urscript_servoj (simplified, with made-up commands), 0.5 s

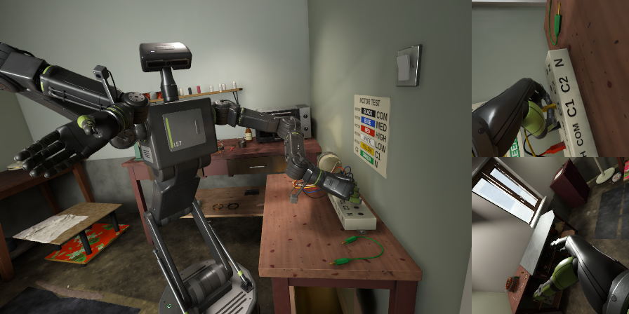R joints -21 133 29 139 -119 110 47, 410 -401 402, 89 -44 -14, -46 -84 -28, 96, tips 15 -12 123, 21 106 124, 4 106 125, -13 107 122, -28 104 102. L joints 66 41 -92 90 7 -78 37, 597 322 48, 20 79 -59, -97 24 -1, 1, tips 17 -35 106, 18 -58 110, 6 -45 63, -10 -43 56, -22 -42 51. Torso joints 401. Base. Camera 908 -408 449, -76 59 -27, 64 76 -13
right: servoj([-0.3688, 2.3235, 0.5135, 2.4192, -2.0776, 1.9203, 0.8145])
right: rq_move(0)
right: set_thumb([0.015, -0.012, 0.123])
right: set_index([0.021, 0.106, 0.124])
right: set_middle([0.004, 0.106, 0.125])
right: set_ring([-0.013, 0.107, 0.122])
right: set_little([-0.028, 0.104, 0.102])
left: servoj([1.1570, 0.7125, -1.6012, 1.5722, 0.1200, -1.3649, 0.6462])
left: rq_move(252)
left: set_thumb([0.017, -0.035, 0.106])
left: set_index([0.018, -0.058, 0.110])
left: set_middle([0.006, -0.045, 0.063])
left: set_ring([-0.010, -0.043, 0.056])
left: set_little([-0.022, -0.042, 0.051])
set_torso([0.401])
set_base([0.000, 0.000, 0.0000])

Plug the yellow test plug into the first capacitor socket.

right: servoj([-0.3656, 2.3211, 0.5128, 2.4231, -2.0773, 1.9221, 0.8152])
left: servoj([1.1598, 0.7147, -1.5987, 1.5809, 0.1201, -1.3731, 0.6443])
left: rq_move(255)
left: set_thumb([0.020, -0.046, 0.101])
left: set_index([0.021, -0.044, 0.099])
left: set_middle([0.006, -0.045, 0.062])
left: set_ring([-0.011, -0.044, 0.056])
left: set_little([-0.022, -0.042, 0.050])
set_base([0.000, 0.000, 0.0001])
